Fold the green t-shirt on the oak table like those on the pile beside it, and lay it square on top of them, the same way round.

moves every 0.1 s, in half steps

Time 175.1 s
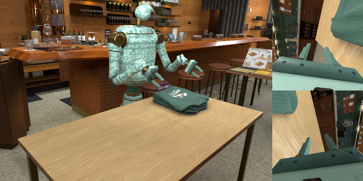C516 R542586589562543434529410468046e458601660 L629586671562543434471590531046e580595770

B496504500
B496503500
B496503500
B500500500
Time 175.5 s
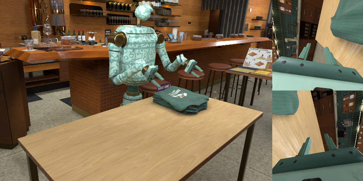C516 R542586591562543434529410468046e458601662 L629586673562543434471590531046e580595772

hold
hold
hold
hold
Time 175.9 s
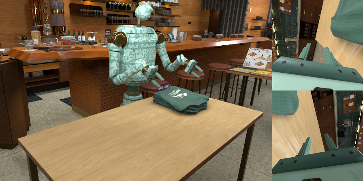C516 R542586591562543434529410468046e458601662 L630586673562543434471590531046e580595772

hold
hold
hold
hold
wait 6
